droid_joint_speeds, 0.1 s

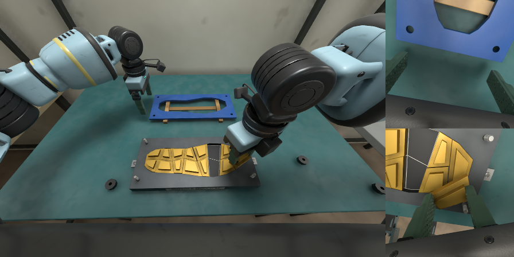R joints 138 37 -93 130 105 -87 66, 363 -124 89, -1 -1 -100, 44 -90 1, 42. L joints 120 27 -83 71 87 -96 -45, 624 190 47, -1 0 -100, -100 -2 1, 110. Torso joints 346. Base. Head 0 52. Camera 210 0 390, 62 0 -78, 0 -100 0

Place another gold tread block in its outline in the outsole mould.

[-0.18, -0.45, 0.17, -0.17, -0.09, -0.09, -1.34, 0.72, 0.00, 0.00, 0.00, 0.00, 0.00, 0.00, 0.00, 0.00, 0.000, 0.000, 0.000, 0.00, 0.00, 0.00]
